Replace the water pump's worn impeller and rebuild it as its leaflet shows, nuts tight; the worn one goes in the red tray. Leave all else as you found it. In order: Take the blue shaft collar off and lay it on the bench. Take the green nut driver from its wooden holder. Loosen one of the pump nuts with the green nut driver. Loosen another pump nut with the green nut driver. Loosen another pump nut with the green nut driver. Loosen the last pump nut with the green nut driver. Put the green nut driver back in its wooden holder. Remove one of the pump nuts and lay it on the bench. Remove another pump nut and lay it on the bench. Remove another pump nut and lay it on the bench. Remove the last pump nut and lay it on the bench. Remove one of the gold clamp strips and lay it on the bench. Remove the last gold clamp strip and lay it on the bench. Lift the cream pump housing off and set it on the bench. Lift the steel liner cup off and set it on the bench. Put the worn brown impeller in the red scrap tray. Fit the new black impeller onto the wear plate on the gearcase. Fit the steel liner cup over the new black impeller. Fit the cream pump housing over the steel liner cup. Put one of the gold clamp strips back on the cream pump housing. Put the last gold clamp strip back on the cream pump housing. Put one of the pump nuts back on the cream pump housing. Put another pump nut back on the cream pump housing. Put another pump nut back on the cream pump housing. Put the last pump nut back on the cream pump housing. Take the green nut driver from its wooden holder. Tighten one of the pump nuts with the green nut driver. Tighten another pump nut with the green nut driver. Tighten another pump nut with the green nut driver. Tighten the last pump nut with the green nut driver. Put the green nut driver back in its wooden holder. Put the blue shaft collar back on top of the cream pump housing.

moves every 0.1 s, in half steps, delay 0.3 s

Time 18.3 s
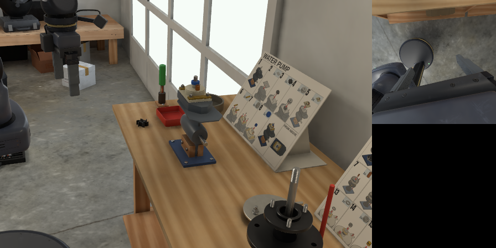C526 R433590479501600499551499414110e367512530

hold
B503496500
B511486500
B520473500
B527464500
B531460500
B529463500
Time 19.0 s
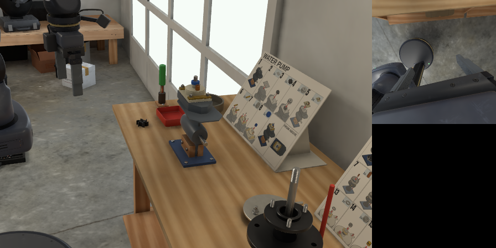C526 R437589478501600499551499414110e370512529

B523471500
B514482500
hold
hold
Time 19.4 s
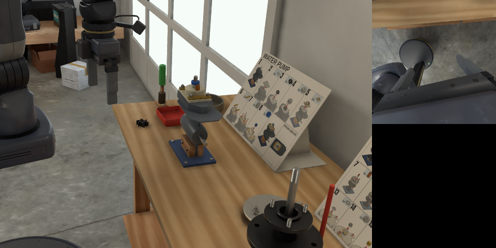C526 R457590470501600500551499414110e389512522

hold
hold
hold
hold
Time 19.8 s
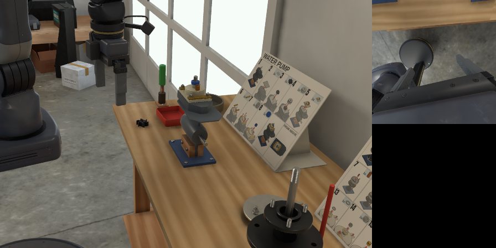C526 R460590469501600499551499414110e394512520

R509490521500516502500
R523482547500534502500
R542482578500550500500
R554488599500560500500
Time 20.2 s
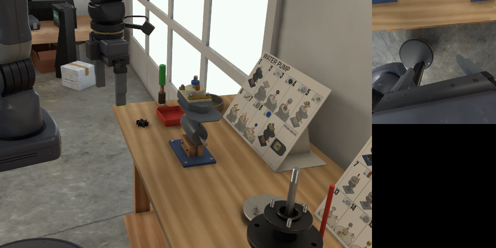C526 R460590469501600500550499413110e394512520

R560494614500566500500
R563498618500566500500
R563500618500566500500
R565500620500566500500
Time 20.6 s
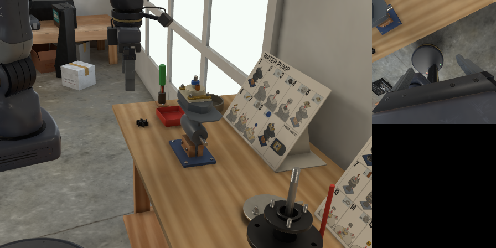C526 R470586487500600500512500401110e395512523

R565502618500566500500
R565504618500566498500
R565506618502564498500
R565508618502564498500
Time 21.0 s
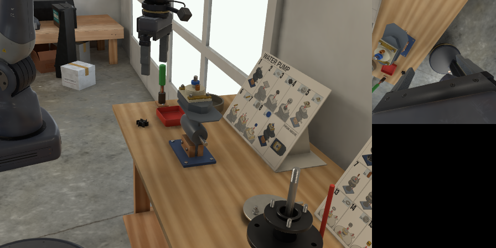C526 R484586513499600499464499407110e401513527

R564510616500566500500
R561514610500564500500
R548522586502556498500
R531526560502544498500
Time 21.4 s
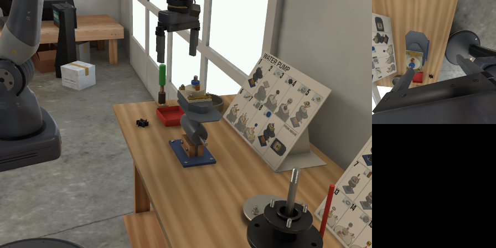C526 R498588538500600499424499435110e412517533

R514516528502524498500
hold
hold
hold
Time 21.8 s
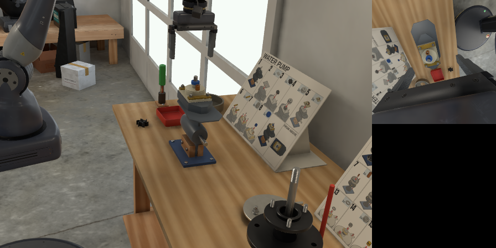C526 R507592555500600500406499467110e424522540

hold
hold
hold
R498498498
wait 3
R514532514500502500460
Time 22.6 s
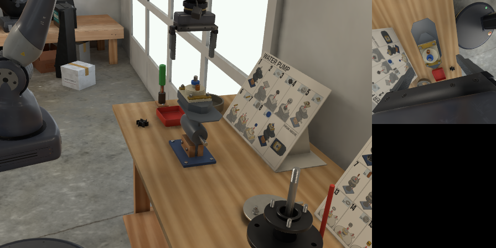C526 R507592555500600500405500468110e424523540

R526564526498502500460
R519568521498502500460
R505548507500500500460
R498540500502500500460
R498538498502500500461
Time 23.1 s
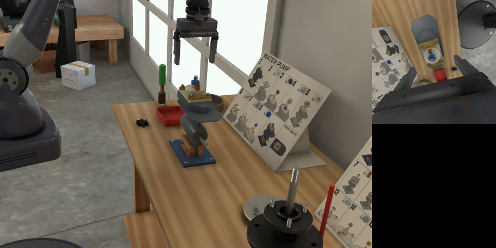C526 R510600558500600500405500469095e428525542

R498530498
R498524498
R498514498
R500508498500500500460
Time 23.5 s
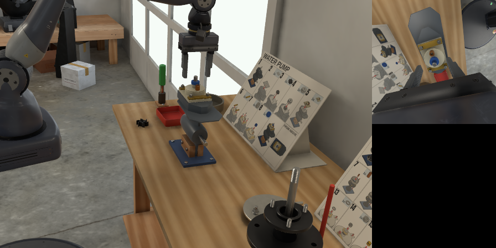C526 R511610559500600500405500469059e431527542

hold
hold
hold
hold
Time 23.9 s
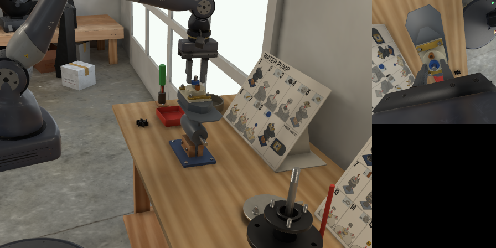C526 R511613559499600500405500469029e432528543

hold
R498492500
R498484500500500498500
R500476500
R500470500
R500468500
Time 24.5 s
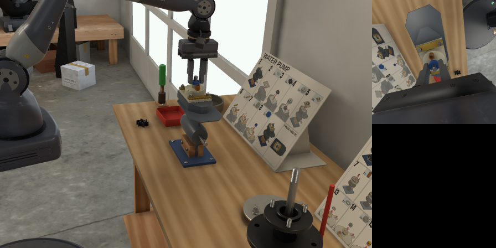C526 R511613559499600500405499469025e432528543

R498468502
R493472519
R484482541
R474510571
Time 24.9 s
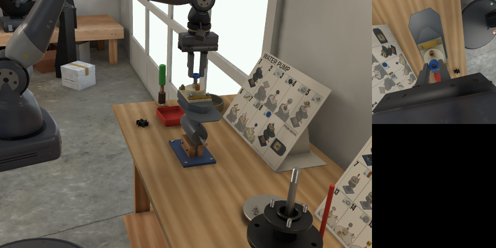C526 R511607559500600500405500469025e430527542

R469544590
R468576592
R470594583
R476608570
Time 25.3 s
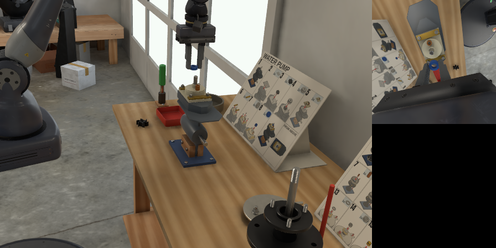C526 R508605568500600500405500469025e428526546

R481616558
R484622543
R487626534
R491628524
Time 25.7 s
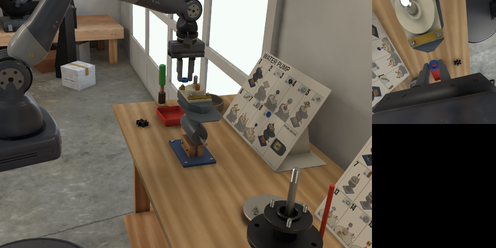C526 R502624587500600500405500469025e431531555

R492626513
R495608505
R496588503
R500558500
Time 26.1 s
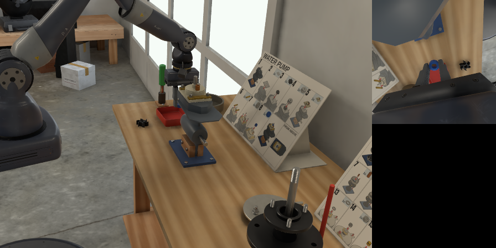C526 R499652595500600500405500469025e440542564

R500532498
R500516498
R498510498
R500506500
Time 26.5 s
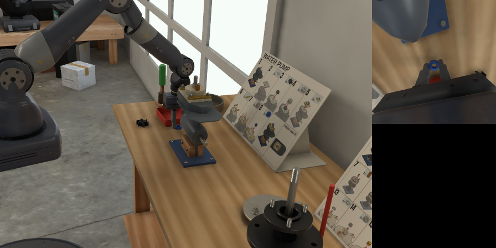C526 R499672596500600500405500469025e446552568

R500504498
R498502498
R498500498
hold
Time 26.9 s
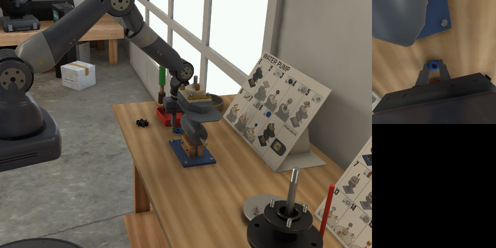C526 R499675596500600500405500469025e448554568

hold
R498500498500500500513
R498498498
hold
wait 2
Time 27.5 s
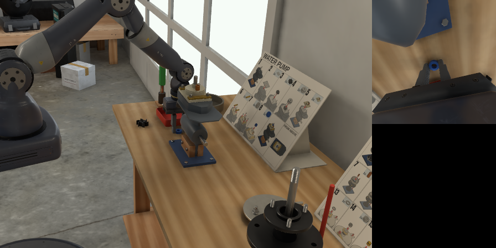C526 R499675596500600500405500469026e448554568

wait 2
R500488498
R498474502500498500500
R495458517500486500500
R490446538500474500500
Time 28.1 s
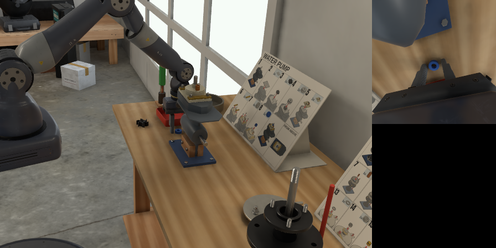C526 R499675596500600500405500469038e448554568

R481432564500460500500
R477422585500452500506
R472420595500448500500
R472422597500448500500
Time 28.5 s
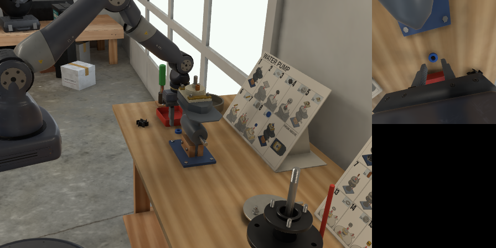C526 R498667600500600500408500460038e444550569

R473422599500448500500
R471424602500448502500
R471428600500450502500
R471428602502448500500
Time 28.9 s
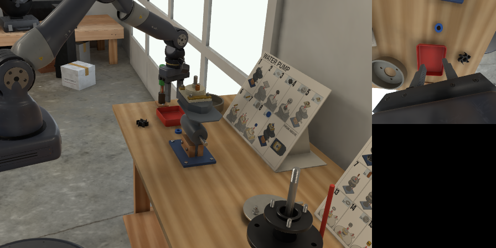C526 R492650620500600499430500429044e436546576

R473434599502448500500
R475444589500450502500
R480466570500458502500
R487490545502468500500
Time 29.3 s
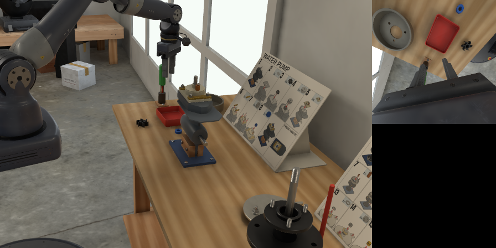C526 R486634642501600500462500407044e430548585

R493502517502482500500
R498500502
hold
hold
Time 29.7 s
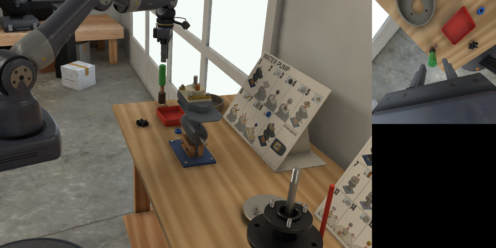C526 R482627657500600499490499400044e429556593

hold
hold
hold
R501496496
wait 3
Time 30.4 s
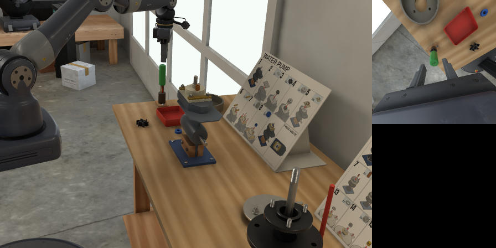C526 R482627659500600500496500400044e429556593

R494514501500502500500
R488530502500504500500
R490544502500504500500
R496548499
R498554498
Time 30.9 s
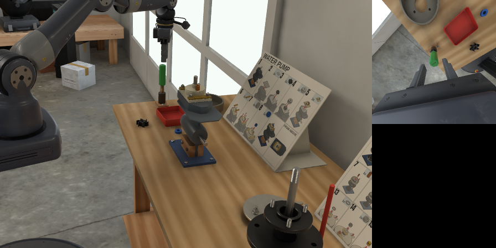C526 R481628659500600500495500400044e429556593

R500550498
R500538498
R499528496
R499516496
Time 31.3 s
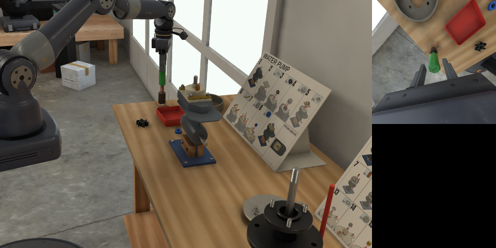C526 R480639659500600500493500400044e429559595

R500508498500500500460
R500502498500500500460
R500500498500500500460
R500498498502500500466
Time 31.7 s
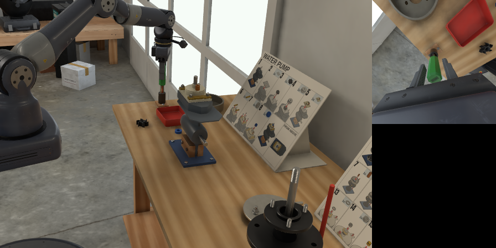C526 R480646659500600500493500400044e430561596

hold
R500498498500500500500
hold
hold
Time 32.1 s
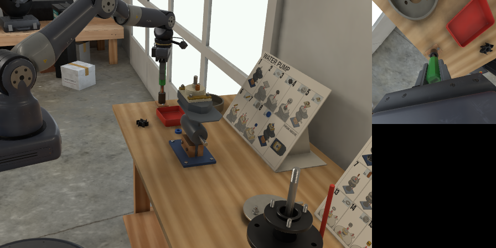C526 R480646659500600500493500400026e430562596

R497488496
R497478496
R500462498
R500450498
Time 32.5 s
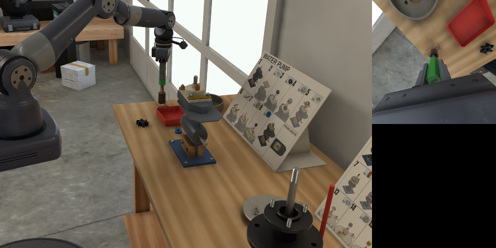C526 R480646659500600500493500400026e430562596

R500442498
R499440494500502500500
R499430478500518500500
R499418454500534500500
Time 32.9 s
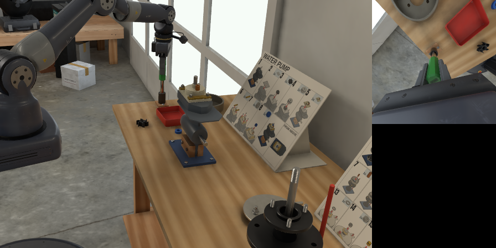C526 R480640659500600500493500400026e429559595

R501416425500550500500
R503422402500564500500
R506432392500568500500
R509438387498568500500
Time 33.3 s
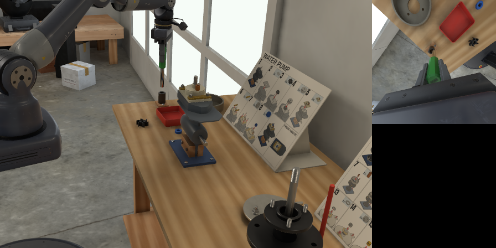C526 R480625655500600500481500402026e427551590

R512442383498568500500
R516446382498568500500
R520448382498568500500
R523450383498568500500
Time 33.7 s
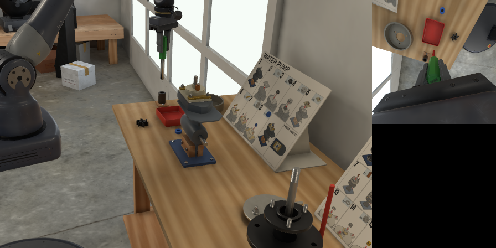C526 R482610633500600500437500423026e422534574

R526450383500568498500
R530452382500568498500
R535456383498568500500
R537460387498568500500
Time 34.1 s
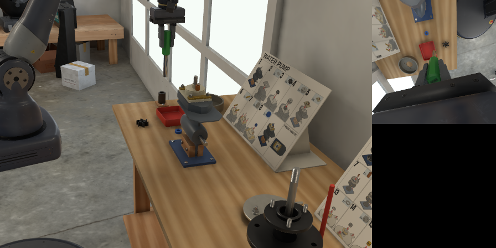C526 R486599608500600500407499463026e418524560

R542468392498568500500
R542478403500566500500
R532502430498556500500
R520518460498542498500
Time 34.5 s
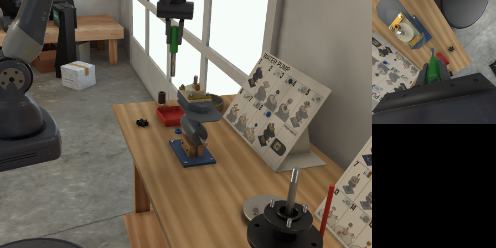C526 R494590583500600500401500514026e417520548

R510516484498524498500
R501504496
hold
hold
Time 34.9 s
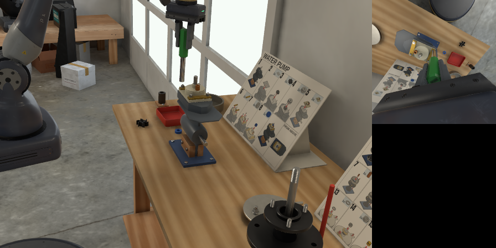C526 R501589568499600500416500554026e420521544

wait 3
R498498500
hold
hold
R498500498
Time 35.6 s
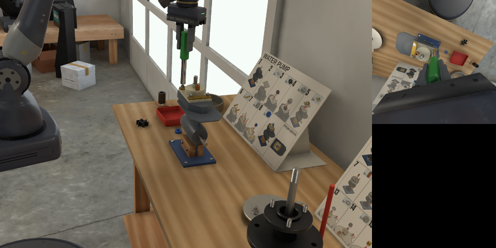C526 R501590567500600499418500557026e420521544

hold
R498500498
R498504500
R498508500
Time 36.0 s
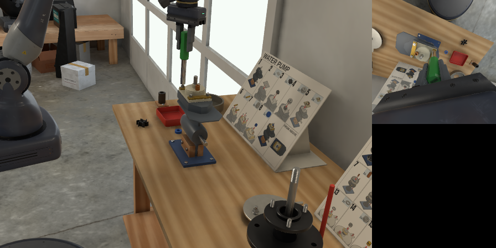C526 R501590567500600499417500557026e420521544

R498512500
R498512498
R498510500502500500500
R498506500
